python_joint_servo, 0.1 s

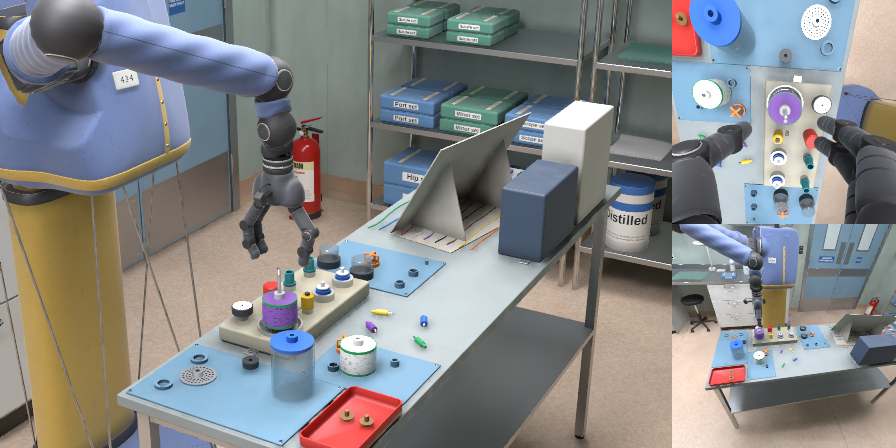R joints 115 39 -122 119 -67 9 -14, 669 -210 170, 0 1 -100, -100 0 0, 85, tips 0 -54 177, 15 53 178, -15 53 178. Torso joints 794. Base. Camera 1766 -1876 1052, -46 80 -38, 87 50 0
arm.servo_j([2.015, 0.688, -2.137, 2.075, -1.168, 0.162, -0.248])
arm.gripper.move(0.085)
arm.move_thumb(0.000, -0.054, 0.177)
arm.move_index(0.015, 0.053, 0.178)
arm.move_middle(-0.015, 0.053, 0.178)
torso.move(0.794)
base.move(0.000, 0.000, 0.000)

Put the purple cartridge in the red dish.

arm.servo_j([1.955, 0.684, -2.158, 2.059, -1.142, 0.101, -0.262])
